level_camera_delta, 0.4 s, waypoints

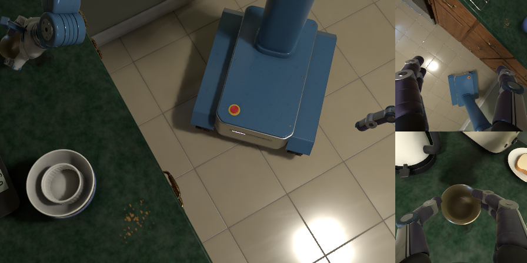R -445 970 511, -71 67 20, 17 -10 98, 59, tips 0 -43 145, 12 26 145, -12 42 147. L 343 727 195, -32 91 -26, -88 -19 43, 126, tips 0 75 145, 12 -74 147, -12 -74 147. Camera 1068, 0 96 29, 100 0 0

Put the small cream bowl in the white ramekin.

R537459416500473499485t500507500i500502500m500488499 L501501499500500500500
